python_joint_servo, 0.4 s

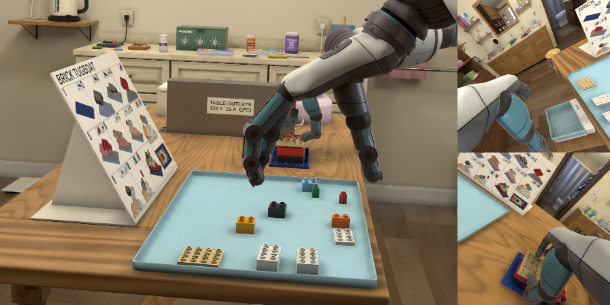R joints 146 68 -115 112 69 -51 42, 764 -343 58, 1 -2 -100, 99 17 1, 29, tips 24 25 135, 24 92 137, 9 55 80. L joints 105 98 -51 123 76 -78 46, 582 543 215, 0 0 -100, -94 -33 0, 119, tips 22 14 152, 30 -130 154, 6 -130 154. Torso joints 281. Base. Camera 458 1436 438, 24 -94 -23, -97 -26 4
right.servo_j([2.544, 1.185, -2.007, 1.947, 1.202, -0.898, 0.737])
right.gripper.move(0.029)
right.move_thumb(0.024, 0.025, 0.135)
right.move_index(0.024, 0.092, 0.137)
right.move_middle(0.009, 0.055, 0.080)
left.servo_j([1.835, 1.709, -0.882, 2.141, 1.334, -1.362, 0.804])
left.gripper.move(0.119)
left.move_thumb(0.022, 0.014, 0.152)
left.move_index(0.030, -0.130, 0.154)
left.move_middle(0.006, -0.130, 0.154)
torso.move(0.281)
base.move(0.000, 0.000, 0.000)

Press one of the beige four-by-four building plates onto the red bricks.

right.servo_j([2.519, 1.181, -2.009, 1.940, 1.182, -0.881, 0.747])
right.gripper.move(0.014)
right.move_thumb(0.026, 0.040, 0.131)
right.move_index(0.027, 0.077, 0.132)
left.servo_j([1.834, 1.704, -0.882, 2.138, 1.331, -1.366, 0.804])
